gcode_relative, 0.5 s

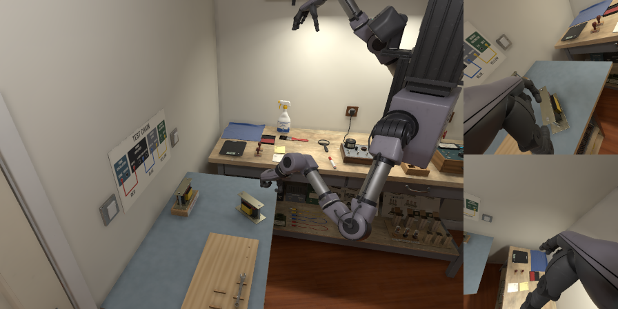R 555 -37 1727, 0 0 -100, 100 0 0, 96, tips 15 -12 123, 26 105 124, 5 106 125, -16 106 122, -40 102 103. L 425 369 1087, 0 1 -100, -100 -4 0, 29, tips 15 -16 108, 24 -76 109, 5 -44 74, -11 -40 66, -27 -38 59. Base. Camera -133 1225 1857, 59 -63 -50, -74 -67 -2

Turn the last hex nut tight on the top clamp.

M2
